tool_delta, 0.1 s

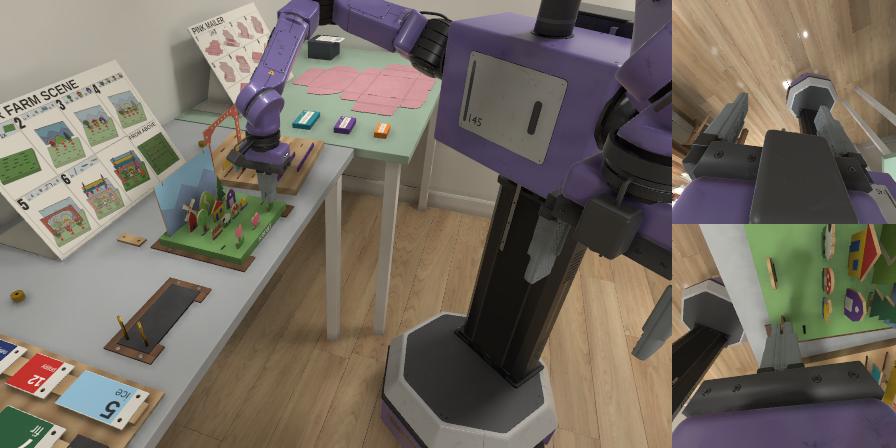R -146 537 836, 0 100 0, -94 0 33, 2. L 225 289 279, 0 100 0, -55 0 84, 94. Base. Camera 595, 0 59 81, 100 0 0

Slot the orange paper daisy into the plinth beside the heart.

R500500502501501500512 L500500500 B500500500
